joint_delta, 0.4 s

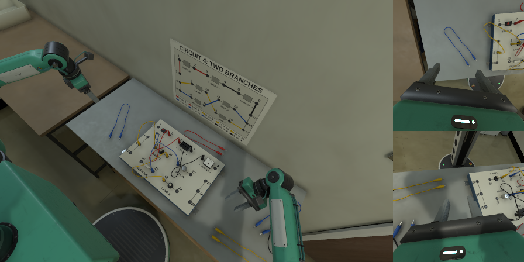R joints 64 58 -67 90 115 -108 36, 499 -335 129, -56 37 -75, 12 92 37, 45. L joints 76 83 -60 122 -88 95 -156, 467 423 256, 17 -5 -98, -25 -97 0, 90. Torso joints 597. Base. Camera 262 -276 898, 45 28 -84, 61 -79 6

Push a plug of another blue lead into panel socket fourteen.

R634469254288504448460500 B500500500
